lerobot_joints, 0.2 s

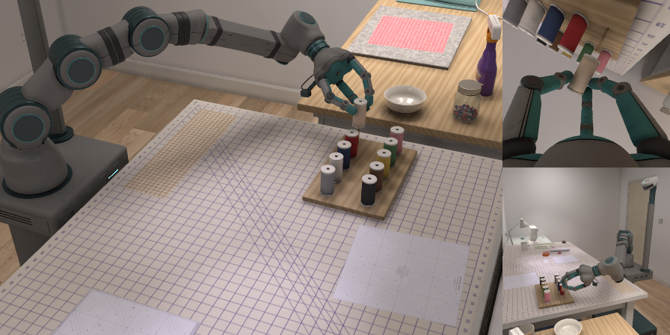R joints -52 54 13 48 -70 74 19, 725 447 128, 78 -46 -42, 50 87 -2, 24, tips 0 -38 181, 10 9 179, -11 8 179. Camera 1133 -1089 1018, -35 74 -57, 91 41 -3
{"j1.pos": -51.8, "j2.pos": 53.6, "j3.pos": 12.9, "j4.pos": 48.1, "j5.pos": -69.9, "j6.pos": 73.6, "j7.pos": 18.7, "grip.pos": 13, "thumb_x.pos": 0.0, "thumb_y.pos": -38.2, "thumb_z.pos": 180.5, "index_x.pos": 10.1, "index_y.pos": 8.7, "index_z.pos": 179.0, "middle_x.pos": -10.9, "middle_y.pos": 8.3, "middle_z.pos": 179.2}

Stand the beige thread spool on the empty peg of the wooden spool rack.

{"j1.pos": -51.9, "j2.pos": 54.0, "j3.pos": 13.2, "j4.pos": 48.1, "j5.pos": -70.6, "j6.pos": 73.6, "j7.pos": 19.5, "grip.pos": 5, "thumb_x.pos": 0.0, "thumb_y.pos": -15.1, "thumb_z.pos": 170.8, "index_x.pos": 5.6, "index_y.pos": -7.0, "index_z.pos": 172.8, "middle_x.pos": -6.2, "middle_y.pos": -7.1, "middle_z.pos": 172.8}
